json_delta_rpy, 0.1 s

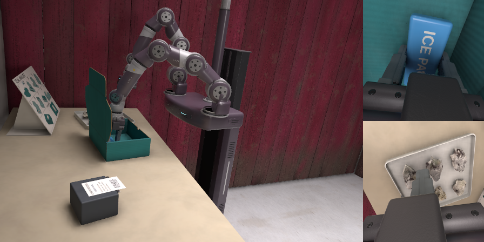R 337 -270 161, 21 0 -98, 98 0 21, 0. L 479 -22 22, 12 0 -99, 99 -2 12, 55. Base. Camera 859 1165 551, -51 -80 -30, -86 50 11

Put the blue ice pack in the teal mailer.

{"right": {"position": {"x": 0.2, "y": -1.4, "z": -0.9}, "rotation": {"roll": 0.1, "pitch": 2.1, "yaw": 0.0}, "grip": 0.32}, "left": {"grip": 0.70}}
